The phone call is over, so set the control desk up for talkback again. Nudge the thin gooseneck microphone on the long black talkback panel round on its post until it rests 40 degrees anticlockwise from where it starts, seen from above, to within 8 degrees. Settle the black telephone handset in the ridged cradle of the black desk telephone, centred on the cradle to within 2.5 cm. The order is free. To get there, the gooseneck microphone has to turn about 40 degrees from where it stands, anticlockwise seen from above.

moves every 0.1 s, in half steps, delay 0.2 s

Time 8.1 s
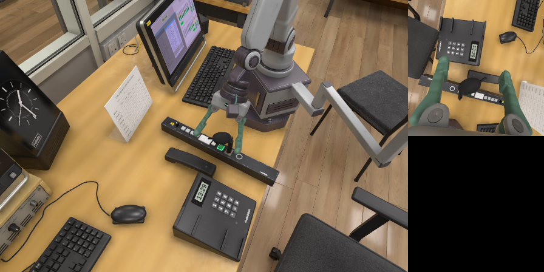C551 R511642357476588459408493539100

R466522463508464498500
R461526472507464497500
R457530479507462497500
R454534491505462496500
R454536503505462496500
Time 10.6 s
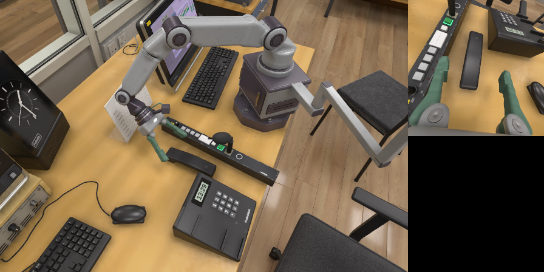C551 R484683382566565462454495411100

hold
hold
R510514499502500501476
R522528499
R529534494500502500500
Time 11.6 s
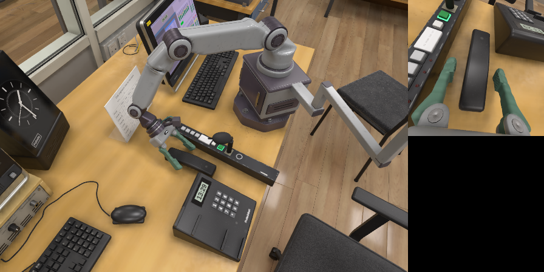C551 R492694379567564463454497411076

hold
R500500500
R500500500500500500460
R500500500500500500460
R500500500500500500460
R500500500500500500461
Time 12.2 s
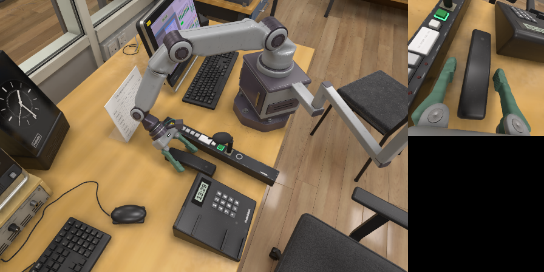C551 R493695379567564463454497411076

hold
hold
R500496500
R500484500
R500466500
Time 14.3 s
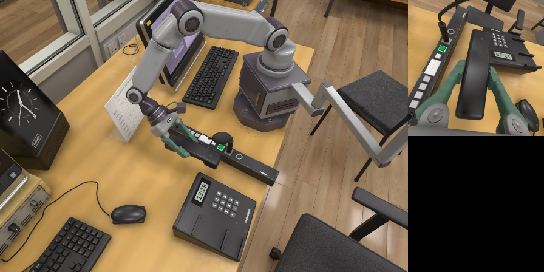C551 R496670371565567465455497411039

R530490404504498512500
R531500402504498512500
R531510402503498511500
R530518404504498509500
R527524404506498510500
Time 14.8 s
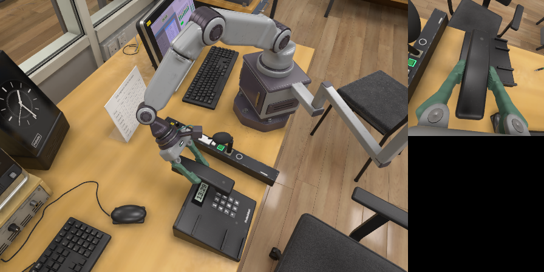C551 R504665346559575470458497410039

R527526404504498512500
R525530412503498511500
R519534425502498508500
R506536455501500505500
R495534485
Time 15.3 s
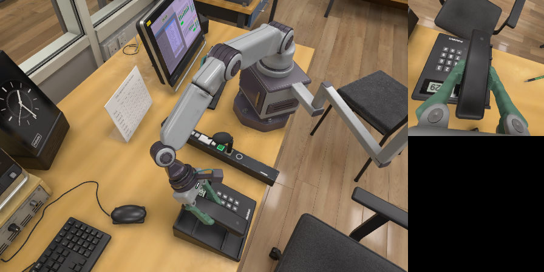C551 R512671320552582475460497408039

R493520500
hold
hold
hold
R496502500
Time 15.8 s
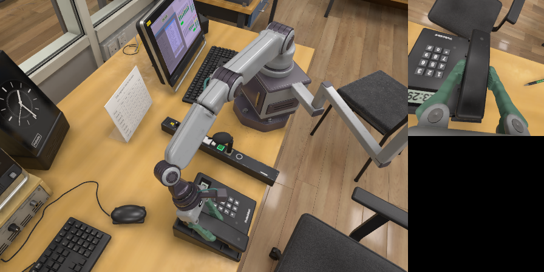C551 R512678315550583475460497408039

R494504499
R491506499
R490506501499498502500
R493508500
R496510500
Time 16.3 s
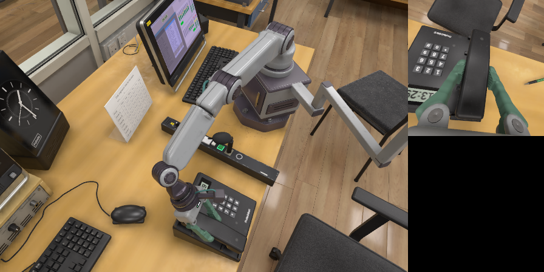C551 R511679315550583476461497408039

R496510500
R496510502
R496510502
R497510501
R497510501
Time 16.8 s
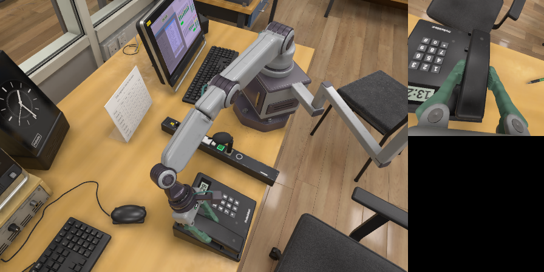C551 R509681315550583476461496408039

hold
R500500500500500500500
hold
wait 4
R500500500500500500537
hold
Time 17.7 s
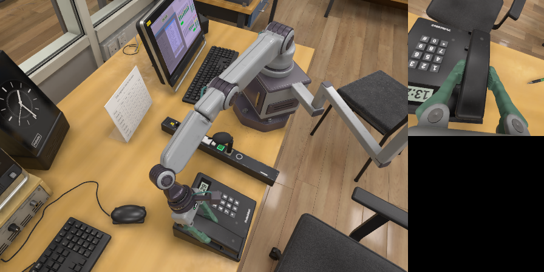C551 R509682315550583475462496408039

hold
hold
hold
hold
hold
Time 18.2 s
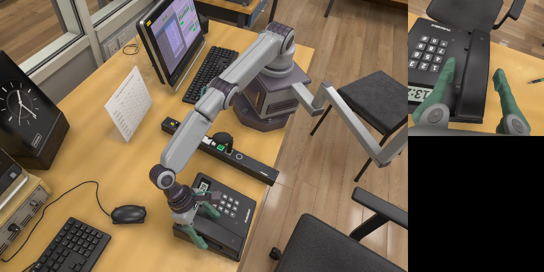C551 R509682315550583475462496408076

R493484503
R486464508
R477440512
R471424513
R471416513
R477418512
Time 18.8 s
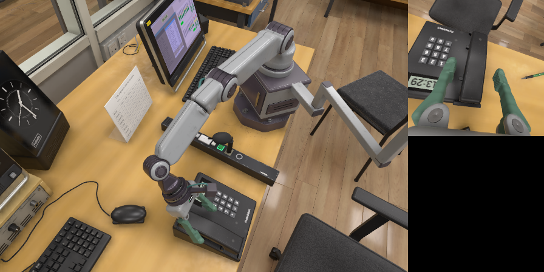C551 R505673317550583475461496408076

R483432509
R490454506
R495476504
R499492502
hold
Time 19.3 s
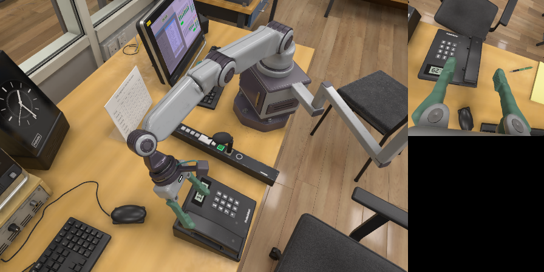C551 R501656319550583475461496408076

hold
hold
hold
hold
hold
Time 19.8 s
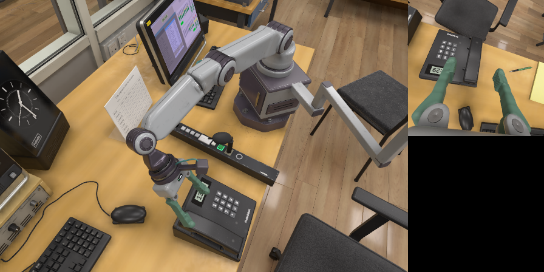C551 R501655319550583475462496408076

hold
hold
hold
hold
hold
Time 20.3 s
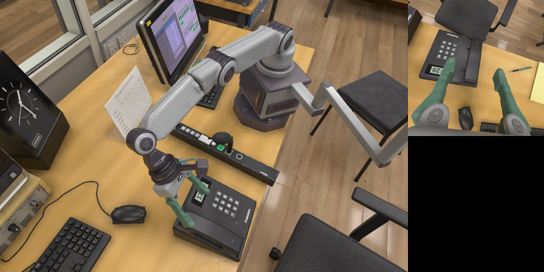C551 R501655319550583475462496408076

done
